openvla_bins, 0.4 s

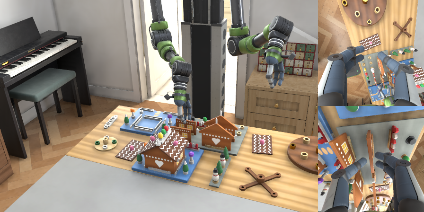R 125 61 1677, 22 89 40, 41 -46 79, 19, tips 0 -18 145, 12 17 147, -12 18 147. L 483 -95 1487, 11 95 29, -66 29 -70, 30, tips 0 24 145, 12 -23 146, -12 -24 147. Base. Camera 951, -7 -88 -48

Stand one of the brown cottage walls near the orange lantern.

129 133 131 128 128 128 39 128 128 128 128 128 128 128 128 128 128 128 128 128 128 128 61 128 128 128 128 128 128 128 128 128 128 128 128
